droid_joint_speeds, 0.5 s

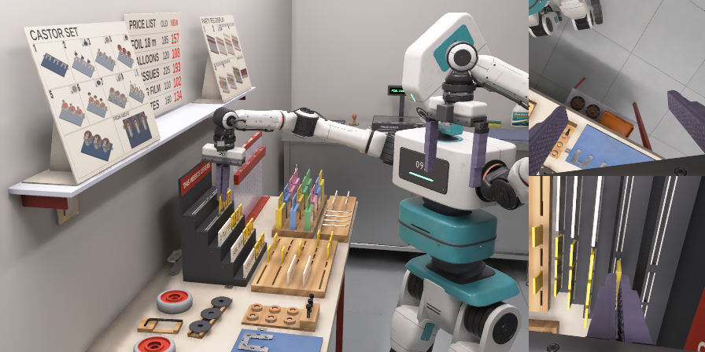R joints 110 42 -104 52 -83 97 -42, 586 -426 221, 4 -9 -100, 77 -63 9, 4. L joints 164 48 -123 92 -43 115 -139, 330 300 444, 0 0 -100, 0 100 0, 128. Torso joints 379. Base. Camera 1277 1258 807, -43 -86 -27, -89 45 -1

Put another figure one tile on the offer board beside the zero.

[-0.04, 0.03, 0.03, 0.03, 0.04, -0.03, -0.01, 1.00, 0.00, 0.00, 0.00, 0.00, 0.00, 0.00, 0.00, 0.00, 0.000, 0.000, 0.000, 0.000]
